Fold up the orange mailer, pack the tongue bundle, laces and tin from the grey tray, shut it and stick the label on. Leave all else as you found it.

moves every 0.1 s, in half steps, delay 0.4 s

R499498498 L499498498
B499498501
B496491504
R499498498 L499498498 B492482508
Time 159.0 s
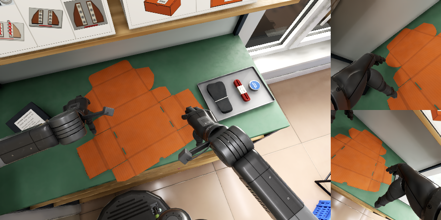C567 R526654294500600500465500594096t515488623i521606624m504606625r487607622l472604602e579608207 L437667312500600500535500406096t515512623i521394624m504394625r487393622l472396602e373629256

B488473513
B484465516
B481458519
B478452522
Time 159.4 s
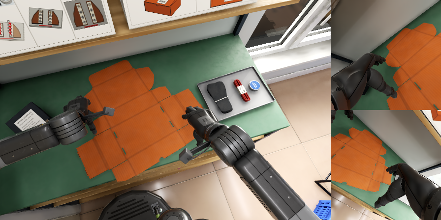C567 R527654295500600500464500593096t515488623i521606624m504606625r487607622l472604602e581608208 L438667312500600500536500407096t515512623i521394624m504394625r487393622l472396602e375629256

B477447525
B475443527
B474440528
B473439528
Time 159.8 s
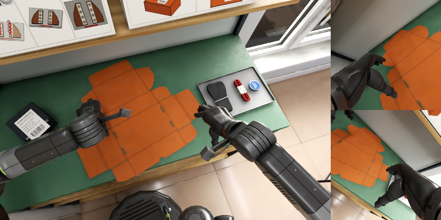C567 R540654297500600500459500591096t515488623i521606624m504606625r487607622l472604602e595608212 L450666309500600500541500409096t515512623i521394624m504394625r487393622l472396602e388629251

B474439528
B474440528
B476443526
B477448524
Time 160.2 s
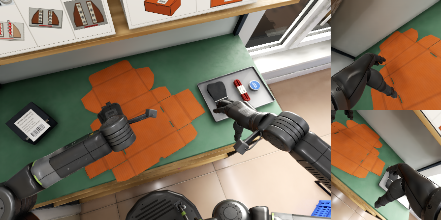C567 R558654302500600500452500588096t515488623i521606624m504606625r487607622l472604602e620608222 L467667307500600500548500412096t515512623i521394624m504394625r487393622l472396602e409629243

B479453522
B482460519
B485467515
B489475512
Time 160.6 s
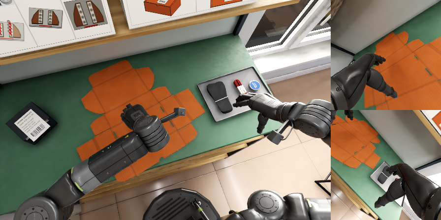C567 R577654308500600500445500584096t515488623i521606624m504606625r487607622l472604602e644608234 L486666306500600500555500416096t515512623i521394624m504394625r487393622l472396602e433629238

B493484508
B497493503
hold
hold
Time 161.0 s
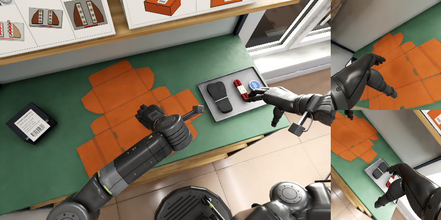C567 R588654313500600500441500581096t515488623i521606624m504606625r487607622l472604602e661608243 L497666306500600500559500420096t515512623i521394624m504394625r487393622l472396602e450629235

hold
hold
hold
hold
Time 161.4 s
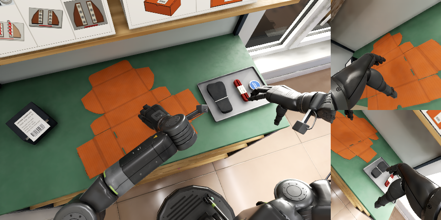C567 R589654314500600500440500580096t515488623i521606624m504606625r487607622l472604602e665608245 L499666306500600500560500420096t515512623i521394624m504394625r487393622l472396602e453629234

hold
hold
hold
hold
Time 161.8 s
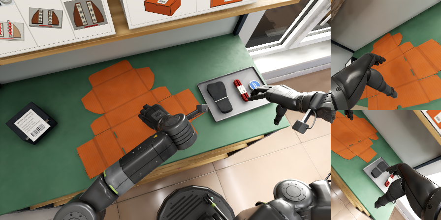C567 R590654314500600500440500580096t515488623i521606624m504606625r487607622l472604602e665608245 L499667306500600500560500420096t515512623i521394624m504394625r487393622l472396602e454629235

hold
Li499500500m500513500r500505501
Li497500500m500539491r500528499l501515506
Li495500500m501557468r501560478l505546502
Li495500500m502548453r502560452l507564478
Lm502525459r504536447l506549454
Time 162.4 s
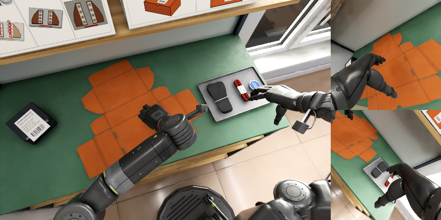C567 R590654314500600500440500580096t515488623i521606624m504606625r487607622l472604602e665608245 L499667306500600500560500420096t515512623i521394624m504394625r487393622l472396602e454629235

Lm501506478l503521458
Ll500500478
Lm500500498l500499493
Lr500500499l501499496
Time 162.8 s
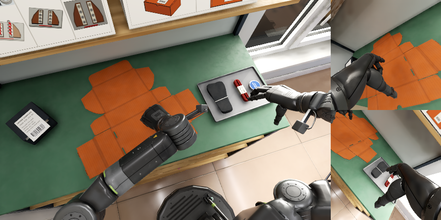C567 R590654314500600500440500580096t515488623i521606624m504606625r487607622l472604602e665608245 L499667306500600500560500420072t515512623i516395624m505454588r490458590l477453596e454629235

Ll501500497
Ri499500500m500495500r500499500
Ri497500500m500471496r500482501l500495503
Ri495500500m501446477r501452490l503467506
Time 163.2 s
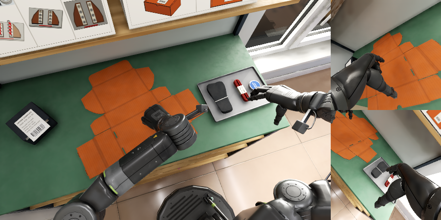C567 R590654314500600500440500580096t515488623i521606624m504606625r487607622l472604602e665608245 L499667306500600500560500420072t515512623i515395624m506456575r490460567l478461562e454629235

Ri495500500m502446460r502437461l507440489
Rm502467455r502454449l507441460
Rm501488470r502480458l502468454
Rm500499488r501497482l501493468
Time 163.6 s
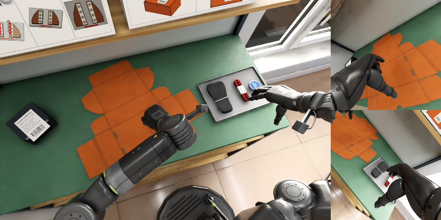C567 R590654314500600500440500580094t515488623i519606624m504589624r487597623l472602604e665608245 L499667306500600500560500420072t515512623i515395624m506456575r490460566l479461560e454629235

Rm500499496l501501491
Rr500500495l501501496
Rr500501496
Rr500500498l500500498
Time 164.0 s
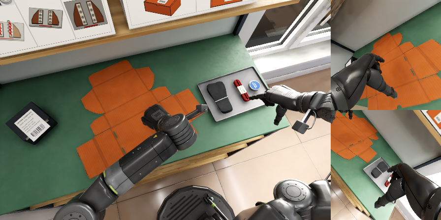C567 R590654314500600500440500580072t515488623i515605624m506544577r490540572l478538567e665608245 L499667306500600500560500420072t515512623i515395624m506456575r490460566l479461560e454629235

Rr500500499l500500499
hold
hold
hold
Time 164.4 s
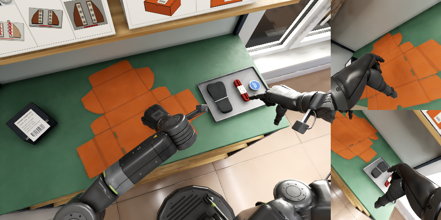C567 R590654314500600500440500580071t515488623i515605624m506543575r490540567l479539560e665608245 L499667306500600500560500420072t515512623i515395624m506456575r490460566l479461560e454629235

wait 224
R499498503501498502500
R497496510501496504500
R495496517499492504500e512524528
R495498523500490506500e513534538
R493500528501488508500e514544546
R489500534501486508500e513548553
R486504539501482508500e510554562
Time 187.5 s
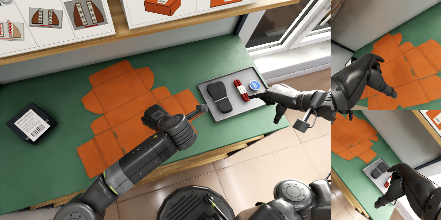C567 R589654316498600500438499579071t515488623i515605624m506543575r490540566l479539560e665609246 L499667306500600500560500420072t515512623i515395624m506456575r490460566l479461560e454629235

R482508545501480510500e505562568
R474512547501478510500e499566575
R467516550501474510500e489570582
R461520550501472508500e480570586
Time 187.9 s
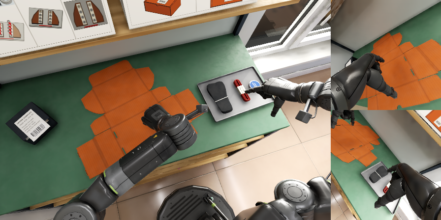C567 R587654322493600499431495573071t515488623i515605624m506543575r490540566l479539560e668617256 L499667306500600500560500420072t515512623i515395624m506456575r490460566l479461560e454629235

R452524549503472508500e470570587
R440526547503470508500e460570589
R430530542503468508500e447564589
R422532537504466505500e437558584
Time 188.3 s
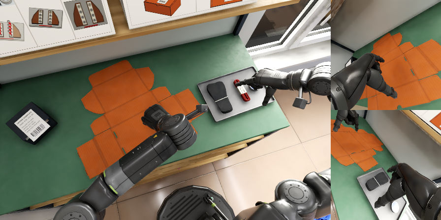C567 R582658333485599498420490560071t515488623i515605624m506543575r490540566l479539560e668631271 L499667306500600500560500420072t515512623i515395624m506456575r490460566l479461560e454629235

R414532533505466502500e429556581
R407528525505466502500e421546575
R404528515504466501500e416538568
R403524507506466500500e412530561
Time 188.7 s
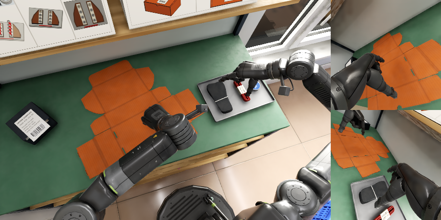C567 R569664343481598495410485540071t515488623i515605624m506543575r490540566l479539560e660645290 L499667306500600500560500420072t515512623i515395624m506456575r490460566l479461560e454629235

R405522502508468499500e413526553
R409516496508470499500e416520543
R416516490508472497500e421516535
R423512487508474499500e425510529
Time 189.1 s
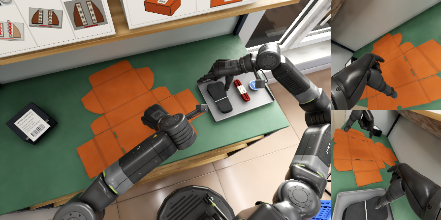C567 R550671348482598493403483516071t515488623i515605624m506543575r490540566l479539560e643655306 L499667306500600500560500420072t515512623i515395624m506456575r490460566l479461560e454629235

R431510486508476499500e434504524
R442506487506480498500
R455504486506486498500
R468500488504490499500
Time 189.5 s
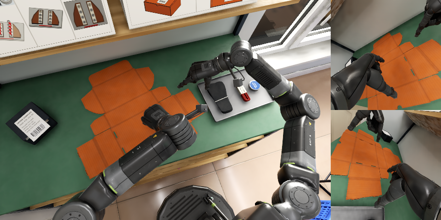C567 R532675347484599494401484494071t515488623i515605624m506543575r490540566l479539560e625659316 L499667306500600500560500420072t515512623i515395624m506456575r490460566l479461560e454629235

R481500490502494499500
R492498494
hold
hold
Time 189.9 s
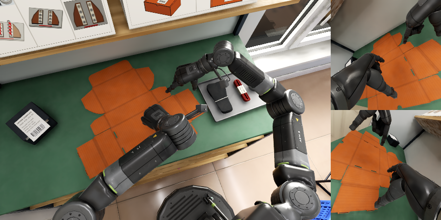C567 R520677345486599497403486481071t515488623i515605624m506543575r490540566l479539560e614660320 L499667306500600500560500420072t515512623i515395624m506456575r490460566l479461560e454629235

hold
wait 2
R500496494
R500494494
hold
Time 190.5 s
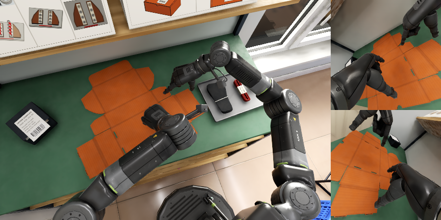C567 R519677345487599496403486479071t515488623i515605624m506543575r490540566l479539560e611660320 L499667306500600500560500420072t515512623i515395624m506456575r490460566l479461560e454629235

hold
hold
hold
hold
hold
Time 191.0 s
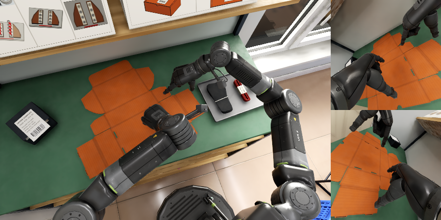C567 R519677345486599496403486479071t515488623i515605624m506543575r490540566l479539560e611660320 L499667306500600500560500420072t515512623i515395624m506456575r490460566l479461560e454629235

R476508523t500504501i500490502 L481504464503496501500t500496501i500510502
R456520548502498499500t500510501i500485501 L463512432506490504500t500490501i500516501
R444534556502498499500t500511501i500484497 L451516416506488506500t500489501i500516497
R447542553t500512500i500488491 L451516416504488505500t500488500i500512491e454488444
R460556542t500510496i500488484 L455514416504488505500t500490496i501511484e458472436
R472564529t500512489 L458512417506488506500t500488489e461482438
R486560514t500512483i500497492 L457514416505488507500t500488483i500503492e462484435
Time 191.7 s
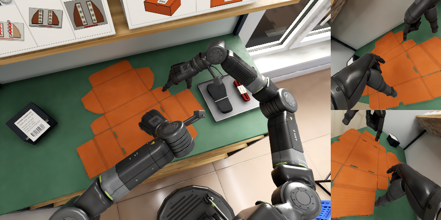C567 R515679350486599496403486478063t515492624i515596625m506543575r490540566l479539560e605660321 L495668300499600502563502422063t515508624i515404625m506456575r490460566l479461560e449630231

R492544503t501510490i500499499 L453516417504488505500t501490490i500502499e464482430
R497530497t500509501i502490496m500500498r500501498l500500498 L453514417504488505500t500491501i501510496m500500498r500500498l500500498e469488430
R499522496t500501499i500499499m500501500r500501500l501500500 L457514422504488505500t500499499i500501499m500500499r500500499l500501500e469504437
R499510496t499502498i500498499m500500499r500500499 L473508448t499497497i500503498l501500500e481504458
